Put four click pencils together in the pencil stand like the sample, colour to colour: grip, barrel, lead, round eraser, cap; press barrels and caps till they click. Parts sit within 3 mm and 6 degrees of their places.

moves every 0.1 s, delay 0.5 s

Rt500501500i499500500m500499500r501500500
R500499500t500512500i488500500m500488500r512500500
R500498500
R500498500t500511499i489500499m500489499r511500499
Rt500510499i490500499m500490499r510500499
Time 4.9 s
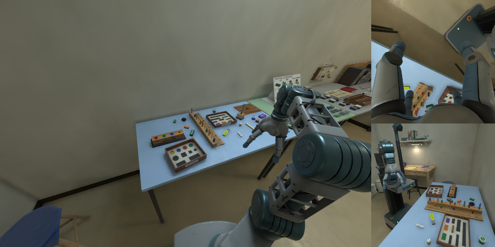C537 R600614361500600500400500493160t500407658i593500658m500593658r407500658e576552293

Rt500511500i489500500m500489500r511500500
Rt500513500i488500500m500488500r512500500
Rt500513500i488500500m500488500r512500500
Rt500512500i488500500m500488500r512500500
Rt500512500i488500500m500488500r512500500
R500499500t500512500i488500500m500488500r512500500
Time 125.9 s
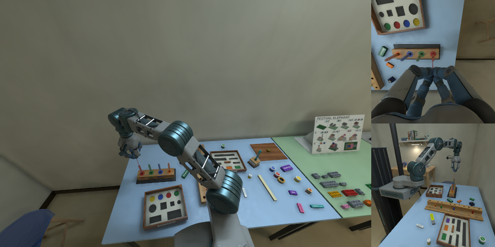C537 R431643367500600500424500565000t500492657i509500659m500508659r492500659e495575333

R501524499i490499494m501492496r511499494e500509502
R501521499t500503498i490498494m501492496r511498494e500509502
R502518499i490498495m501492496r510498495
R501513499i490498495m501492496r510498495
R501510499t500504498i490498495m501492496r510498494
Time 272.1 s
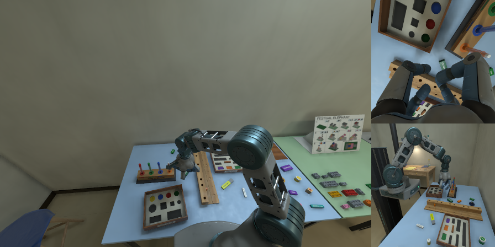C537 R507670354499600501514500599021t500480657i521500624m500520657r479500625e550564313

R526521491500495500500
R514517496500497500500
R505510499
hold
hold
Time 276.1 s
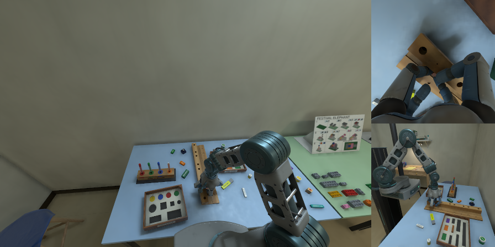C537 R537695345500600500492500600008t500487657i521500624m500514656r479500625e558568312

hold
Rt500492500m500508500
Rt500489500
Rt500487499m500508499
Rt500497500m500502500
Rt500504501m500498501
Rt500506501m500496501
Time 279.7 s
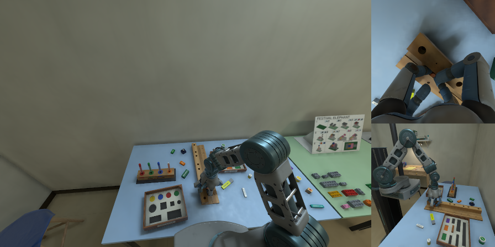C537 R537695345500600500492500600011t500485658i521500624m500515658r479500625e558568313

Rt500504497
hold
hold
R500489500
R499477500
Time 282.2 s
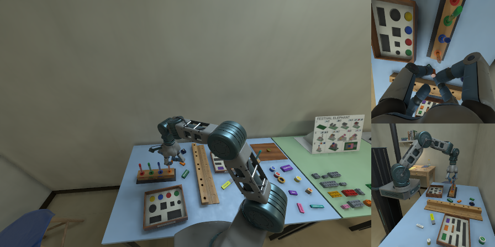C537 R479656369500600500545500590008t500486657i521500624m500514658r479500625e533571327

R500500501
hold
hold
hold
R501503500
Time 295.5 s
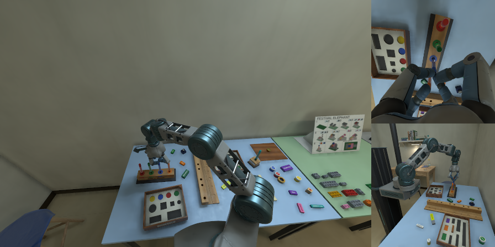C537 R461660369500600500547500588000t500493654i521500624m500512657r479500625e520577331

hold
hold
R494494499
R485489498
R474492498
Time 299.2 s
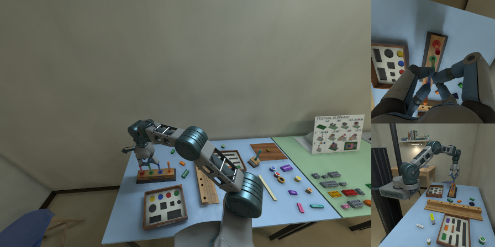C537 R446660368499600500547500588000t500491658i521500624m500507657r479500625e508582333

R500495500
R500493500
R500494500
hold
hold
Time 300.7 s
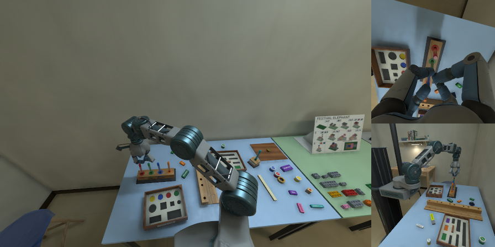C537 R438655367500600500547500588000t500492657i521500624m500509657r479500625e502582334

hold
hold
hold
hold
R501504500
R501508500
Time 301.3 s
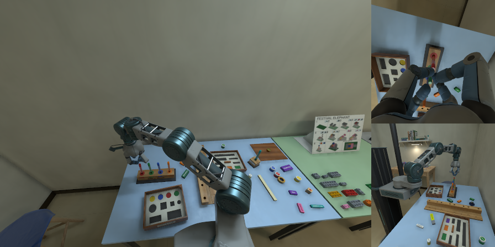C537 R433655367500600500547500588000t500492657i521500624m500509657r479500625e497584334

R501510500e500507501
R501510500
R501508500
R500507500
R498505500
R497503500
R496502500m500497499
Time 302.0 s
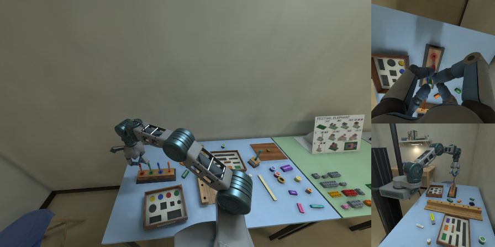C537 R433659367500600500547500588000t500492657i521500624m500509657r479500625e498586334

R496502500m500496498
R497505501m500495498
R499508501m500494497
R500510500m500493497
R501513500t500501500
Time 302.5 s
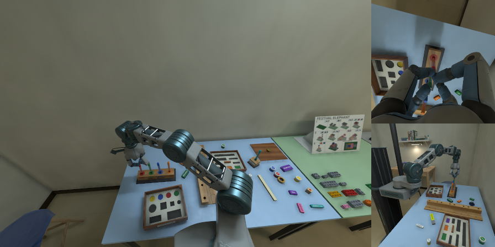C537 R432660367499600500547500588000t500492657i521500624m500509657r479500625e496587334

R501514500
Rt500501500m500499500
R501510500
R501506500
R501503500
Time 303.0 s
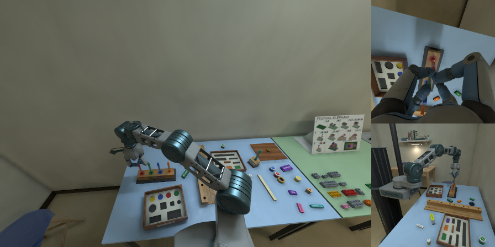C537 R431661367499600501547500588000t500492657i521500624m500508656r479500625e495587335

R501501500t500502500
R501499500m500497499
R500499500
R500499500
R500499500t500500499m500499499
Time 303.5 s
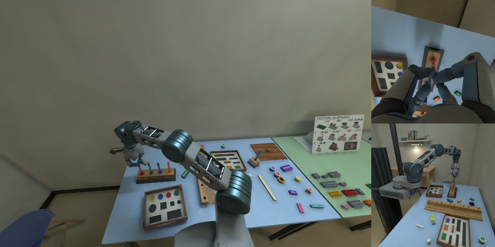C537 R431661367499600500547500588000t500492657i521500624m500508657r479500625e496587335

R500498500
R500497500
R500495500
R500493500
R500494500
hold
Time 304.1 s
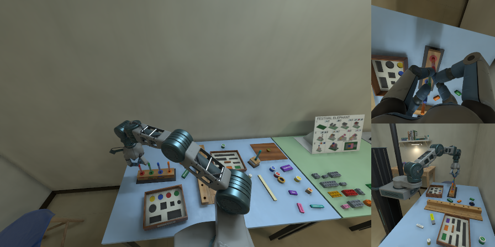C537 R432660367500600500547500588000t500492657i521500624m500509657r479500625e496586334

hold
hold
R508494501
R519489501
R535491502
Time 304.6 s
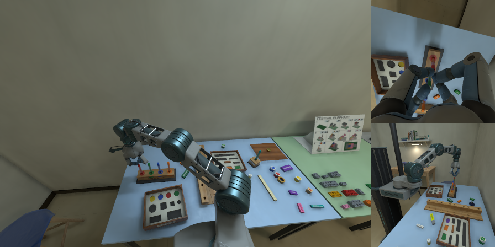C537 R431658367499600500547500588000t500492657i521500624m500509657r479500625e496585334

R547497503e540487495
R550501504
R546501503
R534500502
R522500501
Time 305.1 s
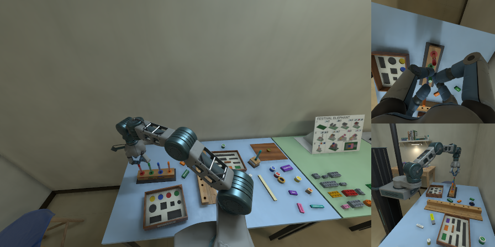C537 R439655367499600500547500588000t500492657i521500624m500509657r479500625e503582333

R511500500
hold
hold
hold
hold
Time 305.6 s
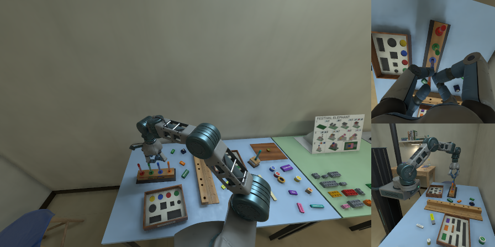C537 R460655369499600500547500588000t500492657i521500624m500509657r479500625e520575330

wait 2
R500505500
R500509500
R500510500
R500509500
R500508500
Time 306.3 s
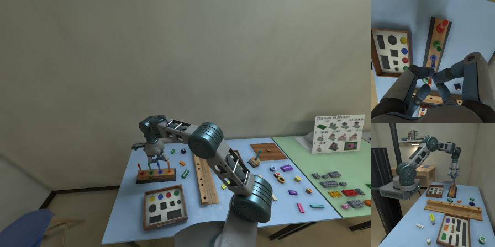C537 R461655369500600500547500588000t500492657i521500624m500509657r479500625e520575330

R500507501
R502505501
R503502502
R503501501m500498499
Rt500501500m500497499
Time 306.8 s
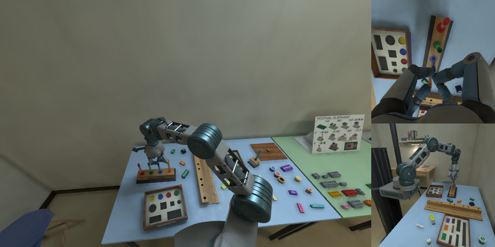C537 R461659369500600500547500588000t500492657i521500624m500509657r479500625e520577331

R500500500m500496499
hold
R500499500t500502500
R500498500m500499499
Rt500501499
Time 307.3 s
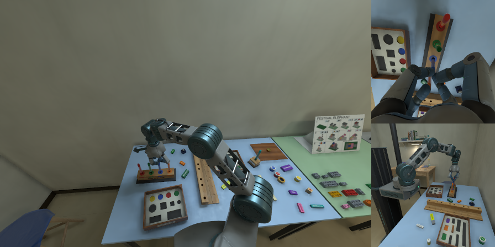C537 R461660369499600500547500588000t500491657i521500624m500508656r479500625e520577331

R500498500
R500495500m500499499
R500492500
R500494500
hold
hold
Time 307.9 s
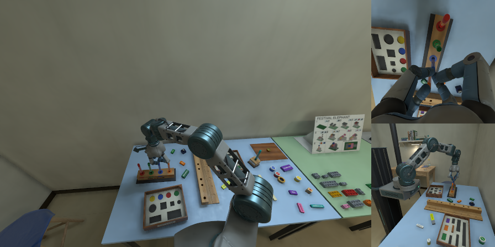C537 R461660369500600500547500588000t500492657i521500624m500509657r479500625e520577331

hold
hold
hold
hold
hold
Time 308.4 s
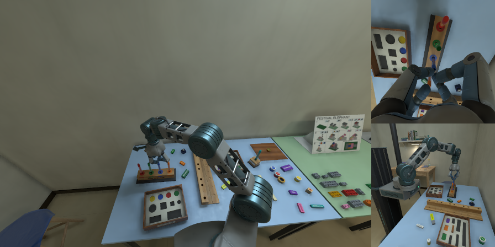C537 R461657369500600500547500588000t500492657i521500624m500509657r479500625e520576330

R498503501
R496506501
R497507501
R499505500
R500503500
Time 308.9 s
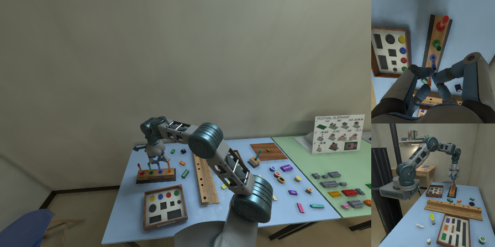C537 R461657369500600500547500588000t500492657i521500624m500509657r479500625e520576331

R500503500
R501502500
R502501499
R503501499m500498499
R503501499t500501501
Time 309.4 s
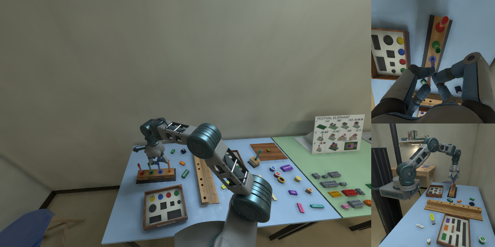C537 R460660370500600500547500588000t500492657i521500624m500509657r479500625e519577331

hold
Rt500502501
Rt500501500m500498499
Rt500501499m500498499
Rt500499498m500498499
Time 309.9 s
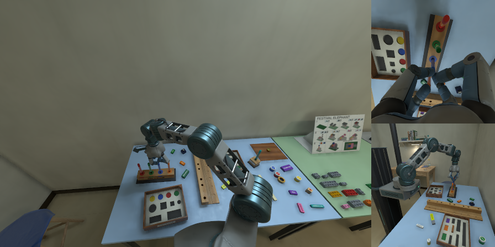C537 R461660369499600500547500588000t500492657i521500624m500509656r479500625e520577331

Rt500498498
Rt500498498
Rm500497499
Rt500501501m500497499
Rm500497499
Rt500503501m500498500
Rt500503501m500499500
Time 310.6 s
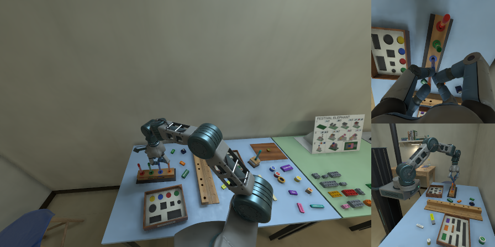C537 R461660369500600500547500588000t500491656i521500624m500508656r479500625e520577331

Rt500504500m500499500
Rt500504500m500499499
R500502499t500503499
Rt500501498
R500502500t500499497
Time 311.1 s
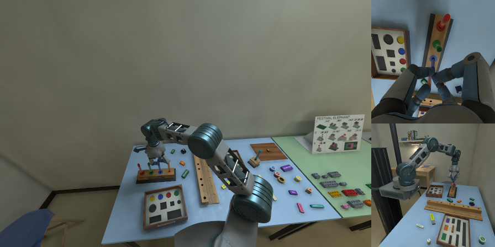C537 R461660369499600500547500588000t500491657i521500624m500508657r479500625e520577331

Rt500497497m500495498
R500501500m500494497
Rt500500501m500494497
R500500500
Rt500503501m500499500
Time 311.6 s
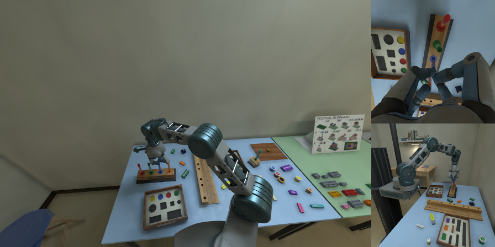C537 R461660369499600500547500588000t500493657i521500624m500510657r479500625e520577331

Rt500504501m500501500
Rt500504500
Rt500504500
Rm500498499
Rt500500499
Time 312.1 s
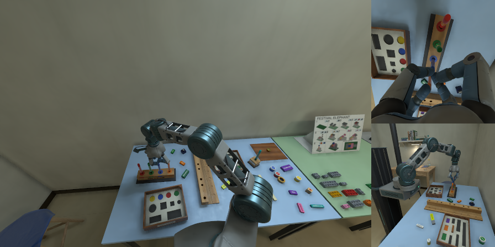C537 R461660369500600500547500588000t500491657i521500624m500506656r479500625e520577331

Rt500497499
Rt500495498
Rt500494498
Rt500496499
Rt500499501
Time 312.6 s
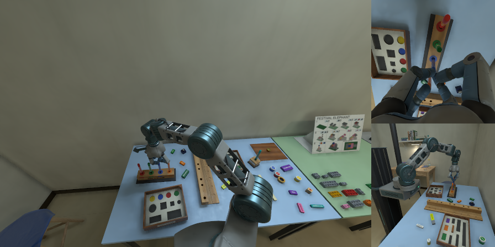C537 R461660369499600500547500588000t500495657i521500624m500510657r479500625e520576331

Rt500502502
Rt500504502
R501500501t500507501
Rt500507501
R501501502t500507500
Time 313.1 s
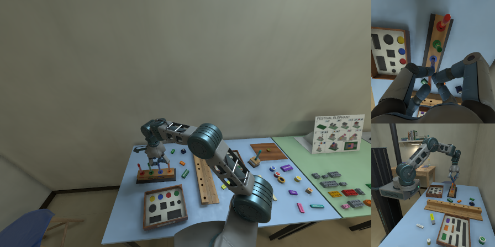C537 R461661369500600500547500588000t500488655i521500624m500508656r479500625e520577331

Rt500504499
Rt500500498
Rt500492499
Rt500489500
Rt500495499
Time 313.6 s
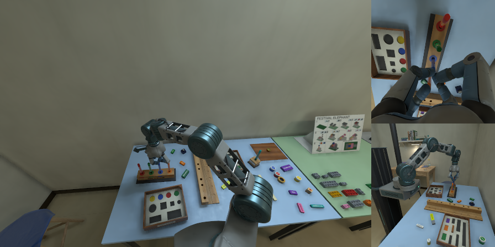C537 R461660369499600500547500588000t500495658i521500624m500511657r479500625e520576331

Rt500499499
Rt500504499
Rt500507499
Rt500509500
Rt500509500
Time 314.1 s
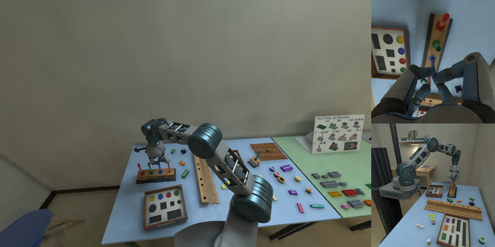C537 R462660370500600500547500588001t500489657i521500624m500508656r479500625e520577331

Rt500507500m500496499
Rt500503500m500495498
Rt500499499m500495498
Rt500493499m500495498
Rt500489500m500496498
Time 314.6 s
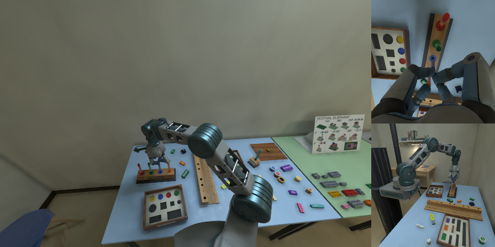C537 R462660370499600500547500588000t500494657i521500624m500510657r479500625e520577331

R501501500t500489499
R501499500t500491498m500498498e501503500
R500497500t500497499m500499499
R499495500t500505500
R499494500t500508501
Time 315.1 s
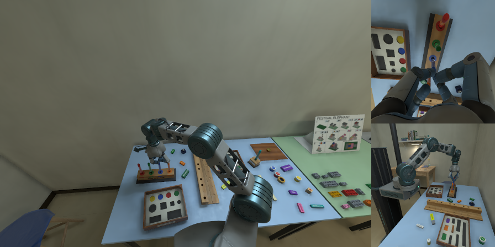C537 R462660370499600500547500588000t500492657i521500624m500510657r479500625e520577331

R500494500t500507501
R500494500
R500494500t500502500
hold
hold
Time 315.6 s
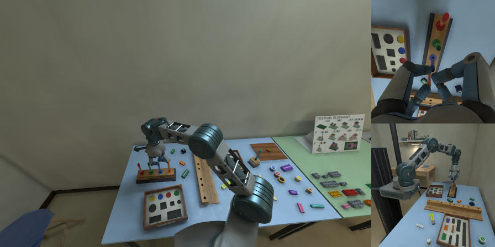C537 R462659370500600500547500588002t500486656i521500624m500507656r479500625e520577331

hold
hold
Rt500490501m500508500
Rt500489501
Rm500509501
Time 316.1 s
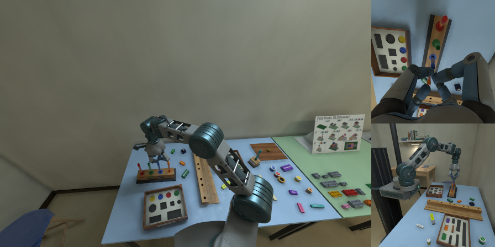C537 R462656370500600500547500588000t500491657i521500624m500508656r479500625e521576331

Rt500496500m500507501
Rm500505501
hold
hold
hold
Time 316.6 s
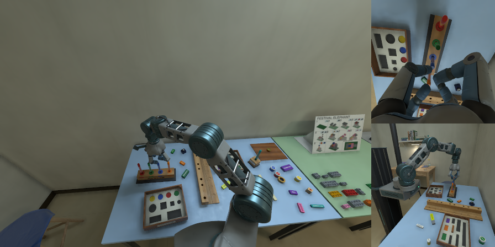C537 R462656370500600500547500588015t500481658i521500624m500515656r479500625e521576331

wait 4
R498507498
R496514496
R496517496
R498514499
R500509500
hold
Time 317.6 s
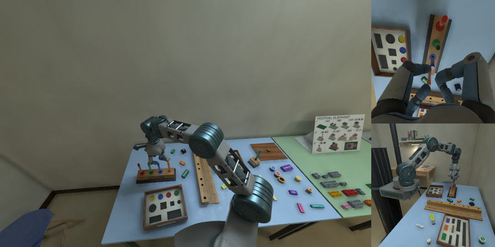C537 R462656370499600500547500588021t500480658i521500624m500520657r479500625e520576331

hold
hold
Rt500506500m500494500
hold
hold
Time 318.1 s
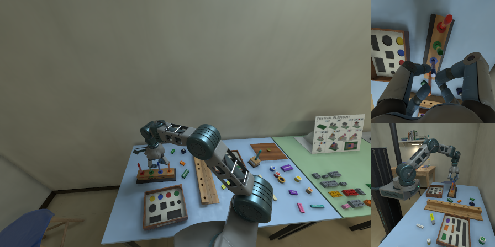C537 R460663369500600500547500588021t500480658i521500624m500520657r479500625e519578331

hold
Rt500502499m500497500
Rt500503499m500496500
Rt500504499m500495499
Rm500494498
Rt500504498m500493497
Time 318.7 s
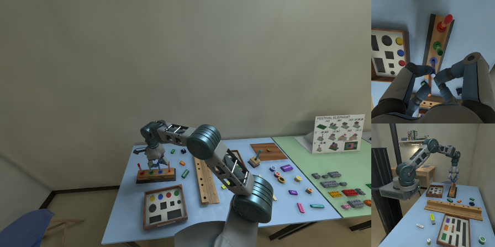C537 R460663369500600500547500588011t500485658i521500624m500515658r479500625e519578331

Rm500493496
hold
hold
hold
R501500500
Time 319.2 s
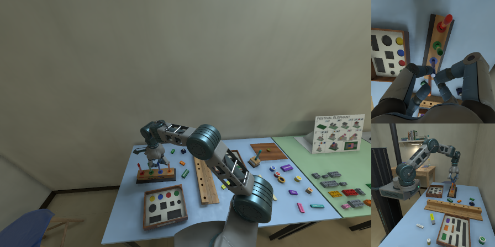C537 R460663369500600500547500588009t500486658i521500624m500514659r479500625e519578331

R502500501
R503500501
R502500501
R501500501
hold
hold
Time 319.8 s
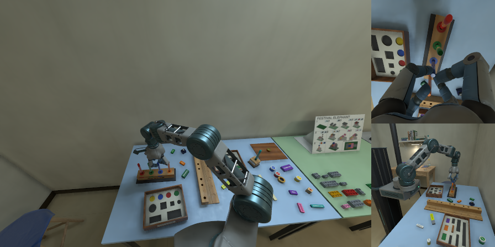C537 R461663369500600500547500588009t500486658i521500624m500514658r479500625e519578331

hold
hold
hold
hold
Rt500489500m500508500
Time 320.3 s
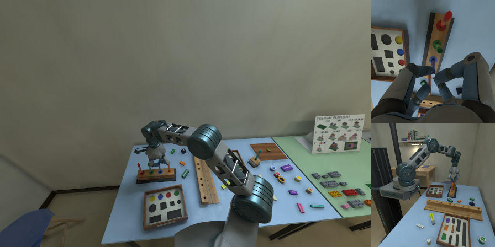C537 R461663369500600500547500588009t500486658i521500624m500514658r479500625e520578331

Rt500489498
Rt500489497m500508500
Rt500497499m500504500
Rt500502501m500500499
Rt500504502m500499500
Rt500504501
Rm500499500
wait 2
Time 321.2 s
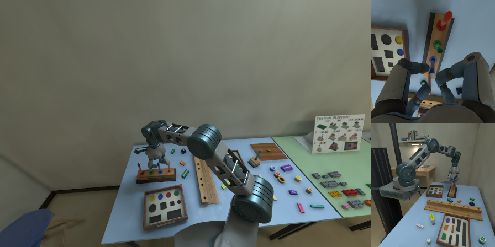C537 R461663369500600500547500588027t500475656i521500624m500522658r479500625e520578331

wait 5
R501499500
R501499501
R501500501
R501500502
hold
R501500501
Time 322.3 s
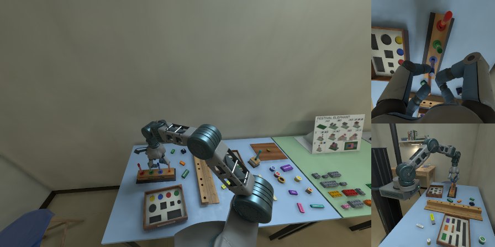C537 R461663369500600500547500588022t500480657i521500624m500520657r479500625e520578331

R501500501
hold
hold
hold
hold
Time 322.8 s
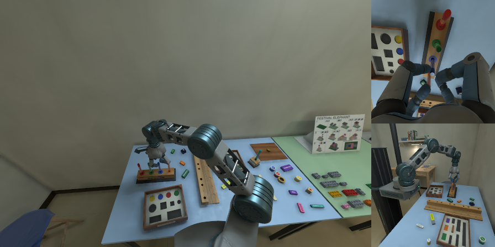C537 R462663370500600500547500588022t500480657i521500624m500520657r479500625e520578331

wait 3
R500500499
R499500498
R499500497
R499498497
R499489499
R500477500
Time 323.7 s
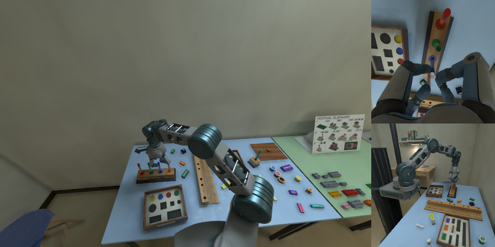C537 R462663370500600500547500588022t500480657i521500624m500520657r479500625e520578331

R501462500500497500500
R503453499500493500500
R505455499500488499500e506490496
R506462498500484499500
R507467498500483500500
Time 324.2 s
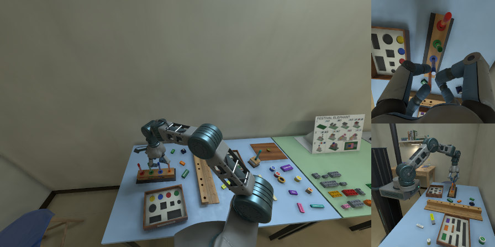C537 R462658369499600500547500588022t500480657i521500624m500520657r479500625e521576330

R507468498500482500500
R507468499499482499500
R506470499499483499500
R506475499500486500500
R505481499500489500500
